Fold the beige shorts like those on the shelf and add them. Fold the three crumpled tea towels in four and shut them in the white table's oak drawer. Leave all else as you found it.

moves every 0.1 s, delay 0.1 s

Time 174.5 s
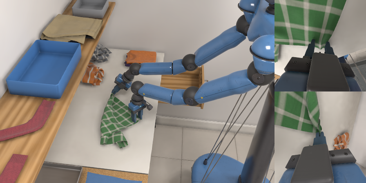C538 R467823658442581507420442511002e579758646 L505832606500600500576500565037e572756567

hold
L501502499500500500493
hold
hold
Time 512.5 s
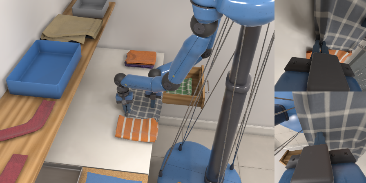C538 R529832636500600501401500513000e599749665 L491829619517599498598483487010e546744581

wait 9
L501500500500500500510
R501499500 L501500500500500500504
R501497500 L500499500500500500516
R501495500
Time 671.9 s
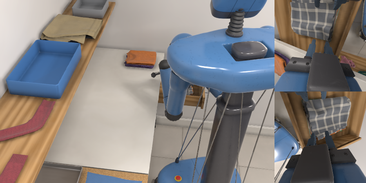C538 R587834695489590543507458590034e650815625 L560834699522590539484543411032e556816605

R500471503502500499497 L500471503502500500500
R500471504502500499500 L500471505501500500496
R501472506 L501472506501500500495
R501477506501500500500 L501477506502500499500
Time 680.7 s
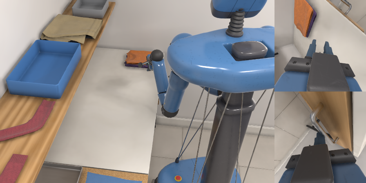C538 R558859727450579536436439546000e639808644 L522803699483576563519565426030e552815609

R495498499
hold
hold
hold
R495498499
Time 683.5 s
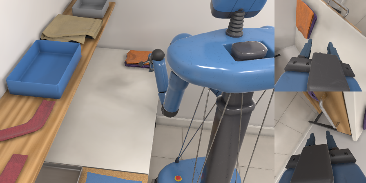C538 R578844717455579542443438554053e652814630 L526800700486575564516566427063e552814610

R526473486500510500512 L510495502501503500508
R527473486499511500500 L511495502501504500500
R527473486499511500511 L512495502500504500506
R526474487500510500500 L512495501500504500500
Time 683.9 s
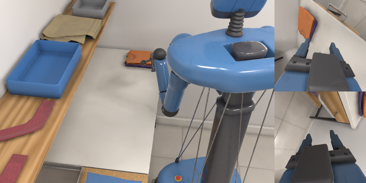C538 R588833712461579548451438561071e656816625 L530798700489575566513567427076e552814611

R524476489500510500505 L512495501501504500503
R519481491500508500500 L510496501501503500500
R513487494500505499500 L507497501500502500500
R507493497
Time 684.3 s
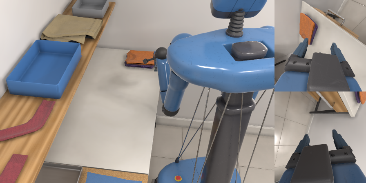C538 R598823707468579553459438567080e659816620 L535796701492574567509567426080e553814612

R502498499500501500500
hold
hold
hold
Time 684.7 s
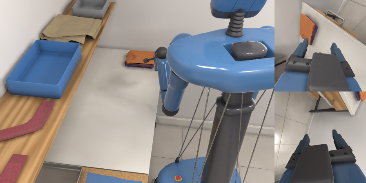C538 R599823707469579553460438568080e660816620 L535796701492574567509567426080e553814612

hold
hold
hold
R500499500
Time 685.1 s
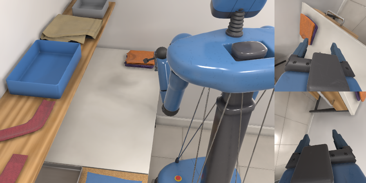C538 R599823707469579553460438568080e660816620 L535796701492574567509567426080e553814612

hold
hold
hold
hold
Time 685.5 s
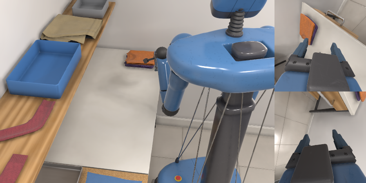C538 R599823707469579553460438568080e660816620 L535796701492574567509567426080e553814612

done
